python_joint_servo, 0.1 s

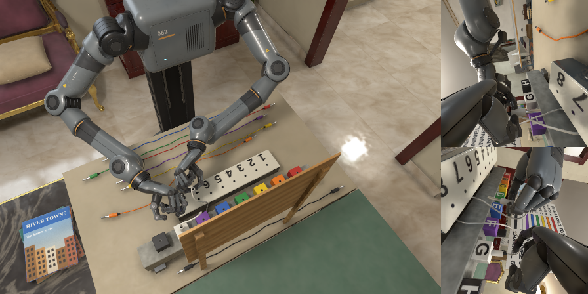R joints 2 56 -23 107 -6 -5 -3, 638 -280 1022, 89 -18 -42, 32 90 29, 13, tips 17 26 108, 26 67 109, 6 44 76, -13 40 67. L joints 61 24 -89 90 -32 -42 44, 578 -180 998, 91 -6 -41, -4 97 -23, 1, tips 17 -32 108, 25 -55 109, 6 -45 63, -14 -43 56. Torso joints 721. Base. Camera 931 -296 1896, -44 26 -86, 47 88 3
right.servo_j([0.043, 0.981, -0.406, 1.867, -0.101, -0.082, -0.046])
right.gripper.move(0.013)
right.move_thumb(0.017, 0.026, 0.108)
right.move_index(0.026, 0.067, 0.109)
right.move_middle(0.006, 0.044, 0.076)
right.move_ring(-0.013, 0.040, 0.067)
left.servo_j([1.065, 0.425, -1.560, 1.569, -0.565, -0.739, 0.763])
left.gripper.move(0.001)
left.move_thumb(0.017, -0.032, 0.108)
left.move_index(0.025, -0.055, 0.109)
left.move_middle(0.006, -0.045, 0.063)
left.move_ring(-0.014, -0.043, 0.056)
torso.move(0.721)
base.move(0.000, 0.000, 0.000)

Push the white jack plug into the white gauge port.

right.servo_j([-0.079, 1.110, -0.317, 1.913, -0.058, 0.022, -0.014])
right.move_thumb(0.017, 0.026, 0.107)
right.move_index(0.025, 0.067, 0.109)
right.move_middle(0.006, 0.044, 0.075)
left.servo_j([1.062, 0.385, -1.557, 1.509, -0.594, -0.688, 0.782])
left.gripper.move(0.000)
left.move_thumb(0.021, -0.045, 0.102)
left.move_index(0.024, -0.044, 0.102)
